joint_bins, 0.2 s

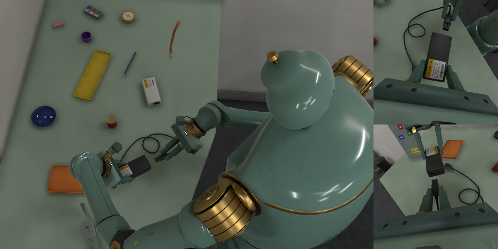R joints 9 4 -36 89 -148 60 -69, 379 82 104, 23 79 -57, 96 -28 -1, 15. L joints 31 35 -37 76 108 -100 121, 428 221 105, -14 -53 -84, -96 28 -1, 50. Torso joints 450. Base. Camera -127 556 1551, 32 -36 -87, -72 -69 2

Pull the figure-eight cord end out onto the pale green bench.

128 127 128 126 129 126 127 0 129 128 128 127 129 127 127 92 128 128 128 128
